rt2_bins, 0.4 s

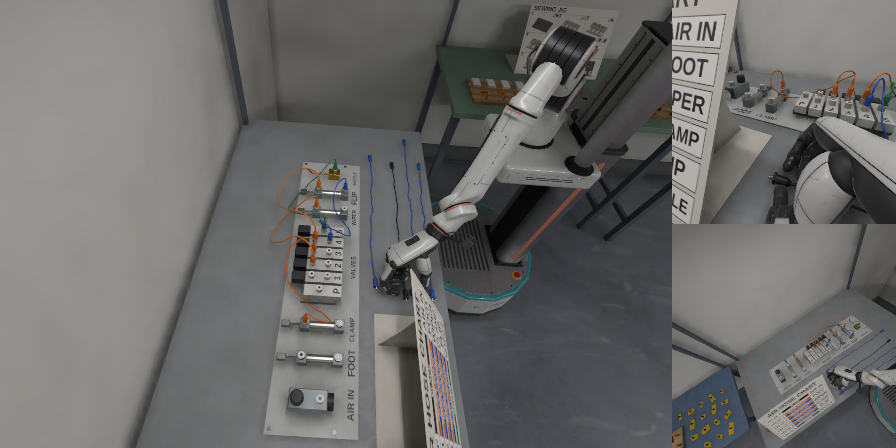R 512 579 -1, -5 54 -84, 99 10 0, 12, tips 25 41 155, 25 89 156, 9 61 106, -14 57 94, -31 55 85. Base. Camera 741 1010 903, -2 -60 -80, -100 -5 6

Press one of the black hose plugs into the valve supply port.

0 128 128 127 128 128 128 247 128 131 128 129 123 128 128 128 128 128 128 128 128 128 128 128 128 128
